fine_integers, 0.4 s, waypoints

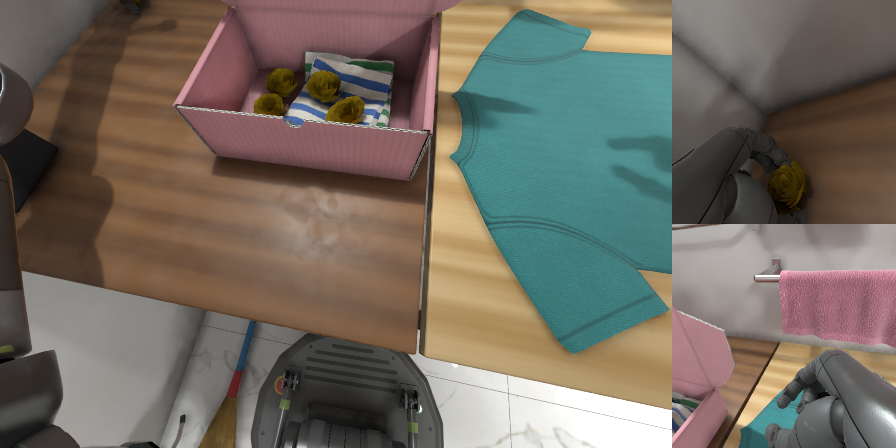R 559 -214 926, 11 66 -74, 99 -6 8, 8, tips 15 30 124, 15 64 125, 7 44 74, -10 40 66, -22 39 59. L 822 502 777, 5 2 -100, -89 -45 -5, 34, tips 15 -21 124, 24 -72 126, 7 -69 125, -10 -40 61, -21 -40 55. Base. Head 8 42. Camera 298 12 1023, 34 10 -93, 12 -99 -6
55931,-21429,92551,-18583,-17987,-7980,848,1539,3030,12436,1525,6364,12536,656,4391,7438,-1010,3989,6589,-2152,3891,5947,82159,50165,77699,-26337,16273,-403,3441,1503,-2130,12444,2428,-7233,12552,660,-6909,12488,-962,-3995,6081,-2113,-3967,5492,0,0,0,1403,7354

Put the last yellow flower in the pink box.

55937,-21440,92544,-18584,-17987,-7977,872,1534,3040,12437,1525,6429,12488,652,4393,7442,-1018,4013,6546,-2129,3892,6006,81595,49939,79172,-26296,16252,-482,3245,1516,-2218,12450,2388,-7007,12517,660,-6901,12587,-959,-4045,6234,-2112,-3967,5592,9,0,-1,1406,7355
